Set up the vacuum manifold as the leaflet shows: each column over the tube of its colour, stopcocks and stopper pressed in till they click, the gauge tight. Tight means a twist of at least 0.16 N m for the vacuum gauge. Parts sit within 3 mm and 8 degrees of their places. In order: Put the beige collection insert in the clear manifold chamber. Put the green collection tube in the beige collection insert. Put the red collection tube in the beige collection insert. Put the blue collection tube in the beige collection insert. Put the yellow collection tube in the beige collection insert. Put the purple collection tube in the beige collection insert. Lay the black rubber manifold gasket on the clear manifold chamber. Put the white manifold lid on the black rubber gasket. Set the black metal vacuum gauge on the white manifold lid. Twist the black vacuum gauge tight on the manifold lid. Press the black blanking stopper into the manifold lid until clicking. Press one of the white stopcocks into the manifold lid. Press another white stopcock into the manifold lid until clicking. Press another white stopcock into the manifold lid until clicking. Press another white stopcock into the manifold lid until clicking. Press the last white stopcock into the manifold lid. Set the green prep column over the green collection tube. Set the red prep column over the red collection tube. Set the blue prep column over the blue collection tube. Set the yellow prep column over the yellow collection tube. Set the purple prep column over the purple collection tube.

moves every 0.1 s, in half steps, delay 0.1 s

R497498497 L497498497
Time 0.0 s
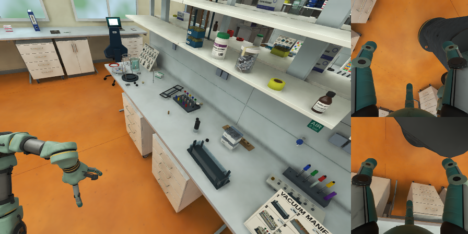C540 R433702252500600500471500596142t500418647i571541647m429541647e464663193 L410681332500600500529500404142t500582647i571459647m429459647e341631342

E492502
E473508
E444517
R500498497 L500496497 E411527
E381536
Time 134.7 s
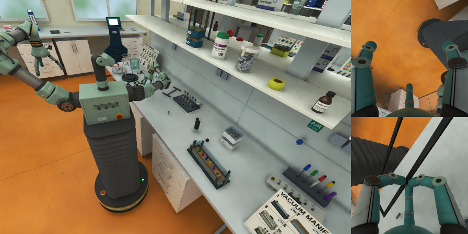C540 R440709605462585464563553557005t500483633i506502632m493503632e493671566 L296631499500600500592500539142t500582647i571459647m429459647e292583432

B492500498
B490497498
B480494497
B469492496
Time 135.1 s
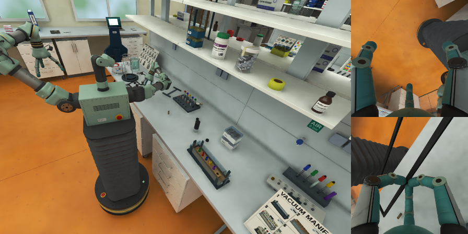C540 R442711604462585462564553556005t500483633i506502632m493503632e497671561 L296633501501600498592500538142t500582647i571459647m429459647e295583428

B459490494
B450488492
B442486491
B438484491
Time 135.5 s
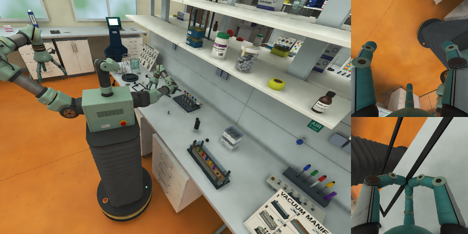C540 R459710583461585465564553555005t500483633i506502632m493503632e512671541 L312631482500600500593500536142t500582647i571459647m429459647e306583412

B435483490
B434483490
B433484490
B434484490
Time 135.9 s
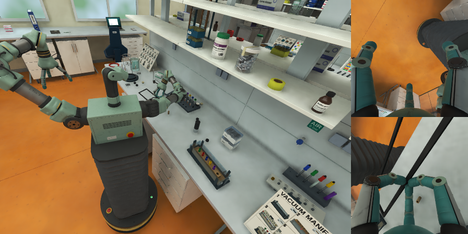C540 R480710560460585465566553553005t500483633i506502632m493503632e531671516 L329632463500600499594500534142t500582647i571459647m429459647e322583393

B437485490
B443486491
B450487493
B458489494
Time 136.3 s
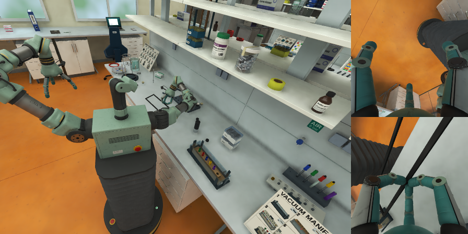C540 R497710536459585467567553552005t500483633i506502632m493503632e547671492 L345631443500600500595500531142t500582647i571459647m429459647e335583375

B468492495
B478494496
B488497498
B493498499
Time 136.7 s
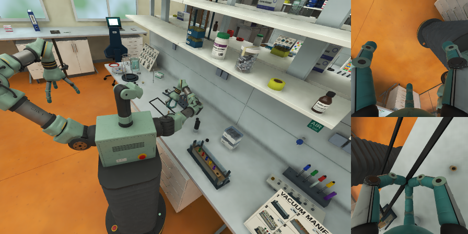C540 R505710527458585467568553551005t500483633i506502632m493503632e553671482 L351631436500600500595500530142t500582647i571459647m429459647e341583367

B490497499
B480493497
B469489495
B459485493
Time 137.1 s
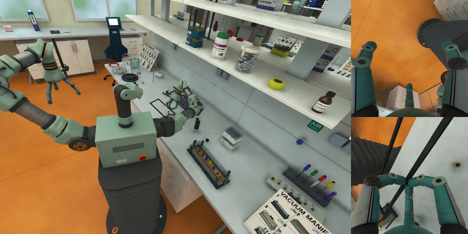C540 R509711522459585467569553550005t500483633i506502632m493503632e560671474 L354633433501600499596500529142t500582647i571459647m429459647e345583360

B451482492
B444480491
B439478491
B436477490
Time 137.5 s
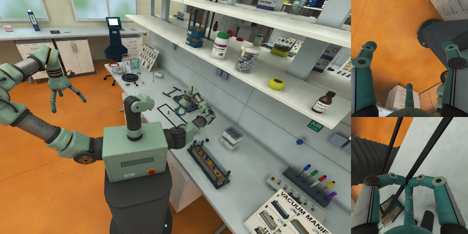C540 R529710499457585468570553548005t500483633i506502632m493503632e577671452 L372631413500600500596500527142t500582647i571459647m429459647e359583344

B435477490
B436478490
B438478490
B441479490
